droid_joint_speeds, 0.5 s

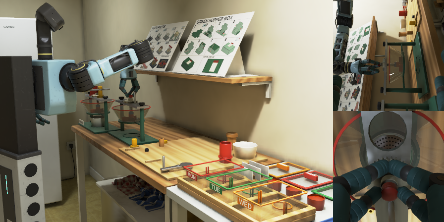R joints 114 28 -102 92 -68 89 -94, 471 -80 230, 0 0 -100, 91 -41 0, 0, tips 19 -5 129, 19 6 128, -19 17 130, -19 -15 130. L joints 72 129 -129 130 -13 76 40, 164 236 155, 21 -98 3, 3 -3 -100, 112, tips 19 66 131, 19 -66 131, -19 -66 131, -19 66 131. Torso joints 717. Base. Camera -824 -1454 448, 75 65 -16, 65 -76 -1

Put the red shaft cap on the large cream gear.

[0.00, 0.00, 0.00, 0.00, 0.00, 0.00, 0.00, 0.69, 0.000, -0.045, 0.010, 0.000, 0.053, 0.013, 0.000, 0.046, 0.014, 0.000, -0.049, 0.013, 0.00, 0.00, 0.00, 0.00, 0.00, 0.00, 0.00, 0.00, 0.000, 0.000, 0.000, 0.000, 0.000, 0.000, 0.000, 0.000, 0.000, 0.000, 0.000, 0.000, 0.000, 0.000, 0.000, 0.000]
